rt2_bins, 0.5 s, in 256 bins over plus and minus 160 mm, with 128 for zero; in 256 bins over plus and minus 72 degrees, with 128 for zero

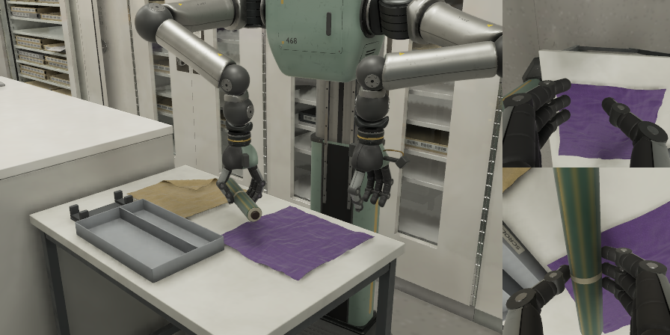R 395 -46 95, 0 0 -100, -82 57 0, 36, tips 0 -27 145, 23 26 147, 0 26 147, -23 26 146. L 328 280 137, 0 0 -100, 99 -17 0, 40, tips 0 30 145, 23 -28 147, 0 -28 147, -23 -28 147. Base. Camera 1450 783 662, -75 -56 -34, -59 80 -2

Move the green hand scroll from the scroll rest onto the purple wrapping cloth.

0 96 217 123 128 128 160 213 128 128 128 128 128 128 128 128 128 128 128 128 128 128 128 128 128 128 174 128 128 128 128 128 128 128 128 128 128 128 128 128 128 128
